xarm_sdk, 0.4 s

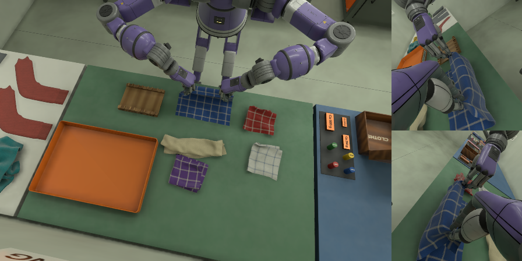R 412 -85 115, 0 0 -100, 10 99 0, 0, tips 15 38 126, 21 53 126, 4 52 126, -13 47 122. L 411 100 115, 0 0 -100, -11 99 0, 0, tips 14 -38 125, 22 -49 125, 4 -50 126, -12 -47 122. Base. Camera 957 43 971, -37 -5 -93, -19 98 2
right.set_servo_cartesian([411.8, -84.8, 115.0, -179.9, 0.1, 174.1])
right.set_gripper_position(0)
right.move_thumb(15.4, 38.4, 125.6)
right.move_index(20.8, 53.3, 126.4)
right.move_middle(4.3, 52.2, 126.2)
right.move_ring(-13.0, 46.8, 121.9)
left.set_servo_cartesian([411.2, 99.6, 114.9, 179.9, 0.1, -173.8])
left.set_gripper_position(0)
left.move_thumb(13.9, -38.2, 125.4)
left.move_index(21.7, -49.4, 125.3)
left.move_middle(4.3, -49.8, 126.3)
left.move_ring(-12.3, -47.0, 121.9)
base.move(0.0, 0.0, 0.0)

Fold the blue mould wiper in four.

right.set_servo_cartesian([444.2, -82.7, 96.1, -179.9, 0.2, 174.1])
right.move_thumb(16.3, 52.4, 121.4)
right.move_index(20.5, 45.4, 124.2)
right.move_middle(4.1, 48.7, 124.4)
right.move_ring(-13.0, 47.2, 121.9)
left.set_servo_cartesian([444.2, 102.3, 96.5, 179.8, 0.1, -173.8])
left.set_gripper_position(1)
left.move_thumb(16.0, -51.4, 121.3)
left.move_index(20.3, -42.5, 123.0)
left.move_middle(4.6, -45.7, 124.3)
base.move(0.0, -0.1, 0.0)
